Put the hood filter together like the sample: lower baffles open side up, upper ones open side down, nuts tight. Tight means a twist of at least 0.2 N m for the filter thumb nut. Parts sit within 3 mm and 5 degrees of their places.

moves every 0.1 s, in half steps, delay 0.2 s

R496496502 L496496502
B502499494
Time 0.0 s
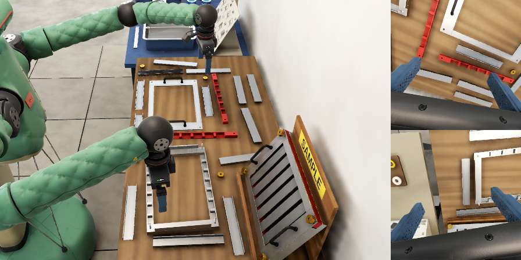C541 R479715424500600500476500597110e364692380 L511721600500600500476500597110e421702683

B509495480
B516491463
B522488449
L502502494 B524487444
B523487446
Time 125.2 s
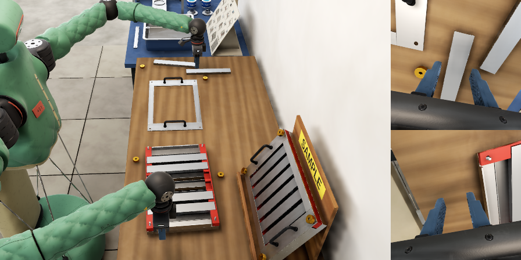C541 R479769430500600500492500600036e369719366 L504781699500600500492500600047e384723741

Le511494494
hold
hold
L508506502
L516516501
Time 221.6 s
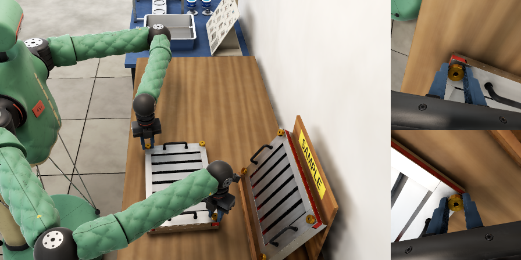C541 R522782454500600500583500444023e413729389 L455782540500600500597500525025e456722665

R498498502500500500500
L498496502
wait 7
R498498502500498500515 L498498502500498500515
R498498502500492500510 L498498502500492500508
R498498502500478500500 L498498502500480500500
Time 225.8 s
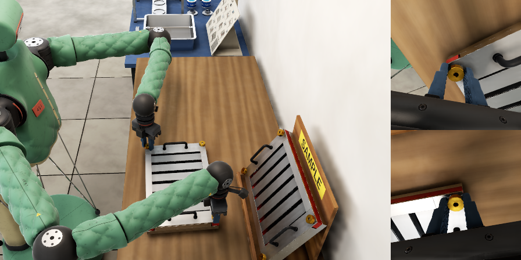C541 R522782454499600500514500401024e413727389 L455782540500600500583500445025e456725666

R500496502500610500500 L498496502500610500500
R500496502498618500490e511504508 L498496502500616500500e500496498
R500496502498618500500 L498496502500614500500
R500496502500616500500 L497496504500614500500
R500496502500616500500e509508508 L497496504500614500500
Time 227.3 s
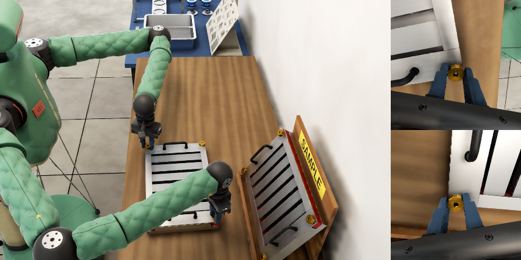C541 R522782454500600500467500594023e413729389 L455782539500600500408500539025e456723665

R500494502500616500500e514504511 L499496504500614500500e503502496
R500494502500614500500 L499496504500612500500
R500494502500618500500 L499496504500616500500
R500494502500614500500e509510508 L499496504500614500500
R500494502500614500500 L499496504500612500500
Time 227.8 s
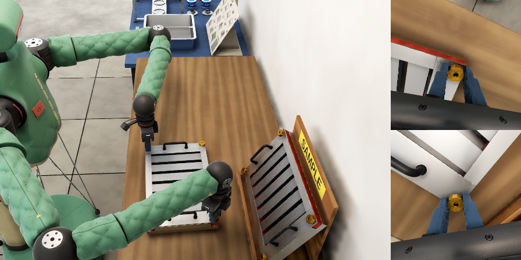C541 R522782454500600500566500575023e413728389 L455782540500600500488500599025e456723665

R500494502500618500500e514504511 L500494502500614500500e503498495
R500494502500614500500 L500494502500612500500
R500494502500616500500 L500494502500616500500
R500494502500608500500e514506511 L500494502500608500500
R500494502500570500500 L500494502500568500500
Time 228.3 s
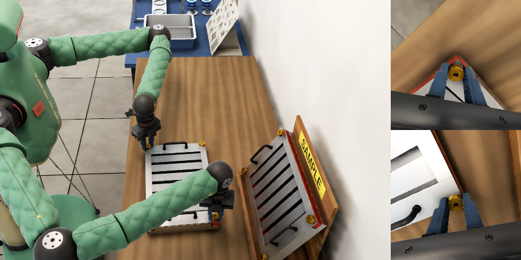C541 R522782454500600500598500482023e413729389 L455782540500600500579500561025e456722665

R500494502500526500500 L498494502500524500500
hold
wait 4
L498492502
hold
hold
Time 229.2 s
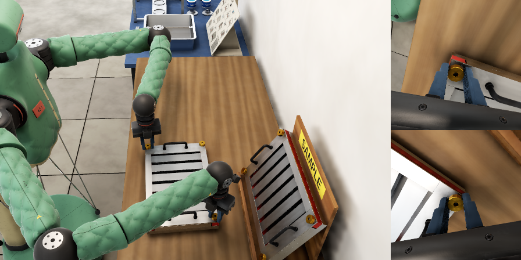C541 R522782454500600500583500444023e413730389 L455782540500600500597500524025e456722665

R498496502
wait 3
R498494502500492500514 L498492502500492500515
R500494502500478500510 L498492502500478500508
R500494502500444500500 L498492502500444500500
R497496504500408500500 L498496502500408500500
R498498502500390500500e511500508 L500498502500390500500
R498498502500388500500 L500498502500388500500
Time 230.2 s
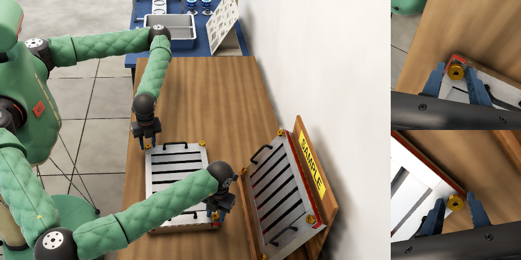C541 R522782454500600500592500461034e413730389 L455781540500600500590500543033e456722665

R500494502500388500500 L498498502498388500500e500504498
R498494502500386500500 L498498502498386500500
R498494502500386500500 L497496504500386500500
R498496502500388500500e511500508 L497498504500386500500
R499496504500386500500 L498496502500386500500
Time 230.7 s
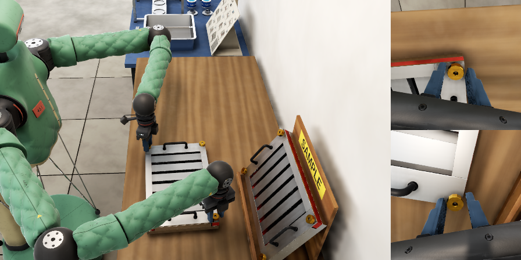C541 R522782454500600500580500559033e413729389 L455782540500600500510500600033e456723666

R498496502500386500500 L498496502500386500500e503502495
R498496502500384500500 L498496502500384500500
R498496502500388500500 L498498502500388498500
R498496502500388500500e514502511 L498498502500388500500
R498496502500386500500 L498496502500386500500
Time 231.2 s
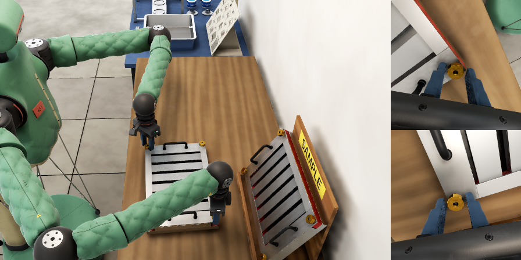C541 R522782454500600500479500598033e413729389 L455781540500600500413500550033e456723665

R498494502500386500500 L498498502500386500500
R498498502500384500500e511502508 L498498502500386498500
R500496502500386498500 L500496502500386498500e503502496
R498494502500386498500 L498496502500384500500
R497494504500388500500 L498496502500388500500
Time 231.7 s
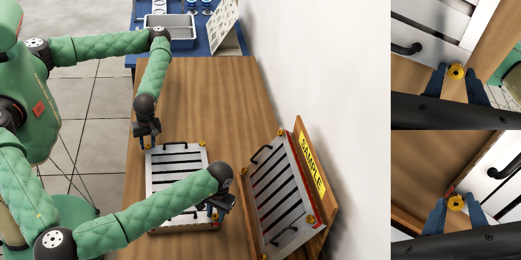C541 R523782454500600500405500530033e413728389 L455782540500600500414500450033e456724665

R498496502498388500500e514500511 L498498502500388500500
R498498502498384500500 L498498502500384498500
R498496502500386500500 L498498502500386498500
R498498502500388500500e511502508 L498498502500388500500
R498496502500386500500 L500496502500386500500e502504498
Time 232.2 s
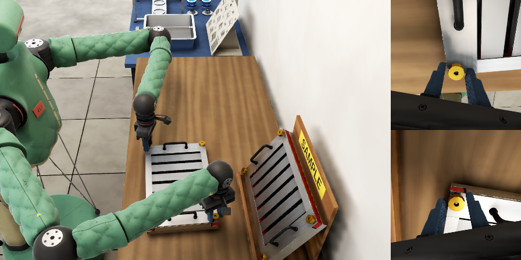C541 R522782454500600500425500434033e413728389 L455782540500600500500500400033e456724665

R498494502500386500500 L498496502500386500500
R497494504500396500482 L498496502500396500482
R498496502500438500500 L498498502500440500500
R498496502500496500500e509502508 L498498502500496500500
R498496502500554500500e509502508 L498498502500552500500
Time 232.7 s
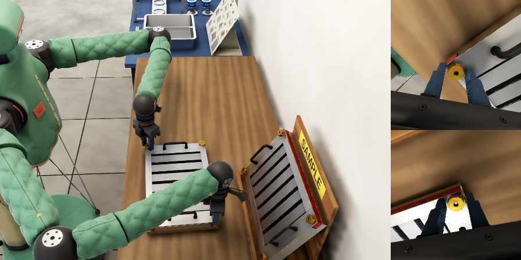C541 R522782454500600500513500401024e413728389 L455781540500600500583500444033e456725665

R498496502500592498500 L498498502500592500500
R498496502500612500500e511504508 L498498502500612500500
R500496502500612500500 L498498502500614500500
R500496502500616500500 L497498504500616500500
R500496502500616500500e514504511 L497498504500616500500
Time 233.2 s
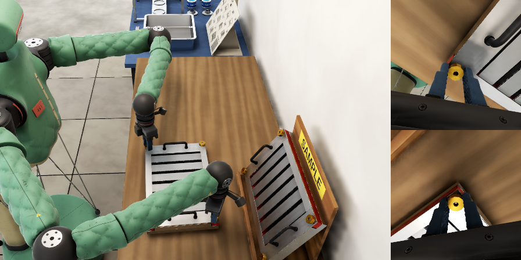C541 R522782454500600500460500408024e413727389 L456781540500600500542500409025e456724665

R500496502500614500500 L497498504500616500500
R498496502500614500500 L497498504500616500500
R500496502500612500500 L497498504500612500500e501504494
R500496502500614500500 L497498504500614500500
R500496502500614500500e514506511 L497498504500614500500
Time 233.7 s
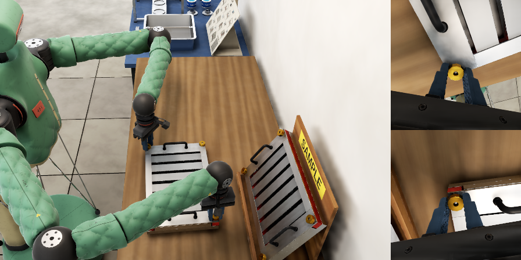C541 R522782454500600500401500489023e413728389 L456782539500600500442500419025e456724665

R500496502500614500500 L497498504500616500500
R500496502500616500500e514504511 L497498504500616500500e503498496
R500496502500614500500 L497498504500614500500
R500496502500614500500 L497498504500614500500
R500496502500612500500e509508508 L499496504502614500500
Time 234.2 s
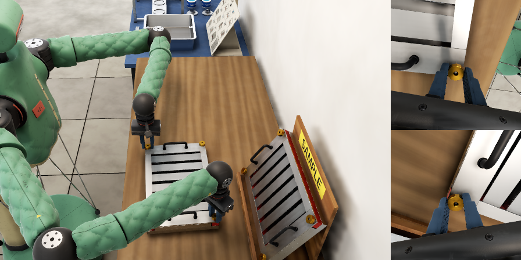C541 R522782454500600500450500586023e413728389 L455782539500600500402500520025e456723666

R500496502500612500500 L499496504502612500500
R500496502500614500500e511500508 L499496504500614500500
R500496502500614500500 L499496504500614500500
R500496502500614500500 L499496504500614500500e503502496
R500496502500614500500 L499496504500614500500
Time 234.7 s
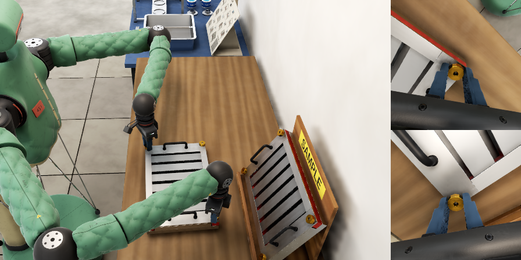C541 R522782454500600500539500592023e413729389 L455782539500600500458500591025e456723666

R500496502500612500500 L499496504500612500500
R500496502500614500500e509508508 L500496502500614500500
R500496502500614500500 L500496502500614500500
R500496502500614500500 L500496502500614500500
R500496502500606500500e511504508 L500496502500606500500e503500495
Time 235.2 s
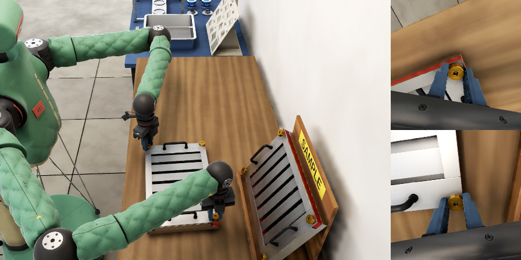C541 R522782454500600500600500501023e413730389 L455782540500600500566500575025e456723665

R500496502500568500500 L500496502500568500500
hold
L498496502500504500500
hold
R500494502500498500514 L498496502500498500514
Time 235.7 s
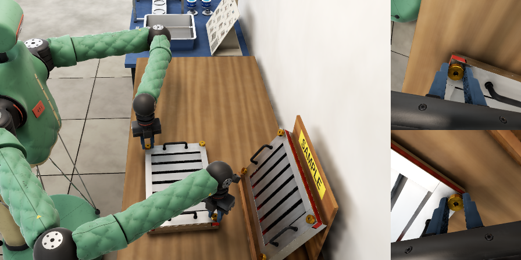C541 R522782454500600500582500443023e413729389 L455782540500600500597500524025e456722665

R500494502500492500510 L498496502500492500508
R500494502500478500500 L498496502500478500500
R498496502500442500500 L498498502500444500500
R498498502500406500500 L498498502500408500500
R498496502500390500500e509504508 L498496502500392498500
R498496502500386500500 L498496502500386498500
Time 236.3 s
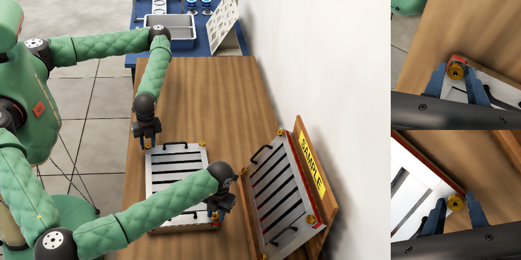C541 R522782454500600500595500470033e413730389 L455782540500600500586500551033e456723665

R498496502500386500500e511496508 L498498502498384500500
R497498504500386500500 L498500502498384500500e502508498
R497494504500388498500 L500496502500388500500
R498494502500386500500 L498494502500388500500
R498496500500388500500 L496498501500388500500
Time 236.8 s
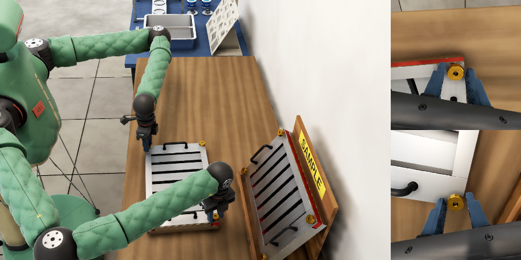C541 R522782454500600500581500559033e413729389 L455782540500600500510500600033e456723666

R500496502500386500500e514498511 L498498502500386500500e503508496
R498496502500388500500 L500498502500386500500
R498494502500388498500 L500496502500388498500
R497498504500386500500 L498498502500388498500
R498496502498388500500e514498511 L498498502500388500500e502506498
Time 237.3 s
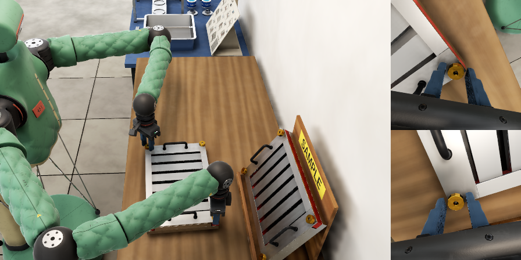C541 R522782454500600500479499598033e413729389 L456782540500600500413499549033e456723665

R498496502498384500500 L497498504498384500500
R498494502500386498500 L497496504498386498500
R497498504500386500500e509508508 L498496502500386500500
R498496502500386500500 L498496500500386500500
R498496502500388500500e513500509 L498498502500388500500e499504496
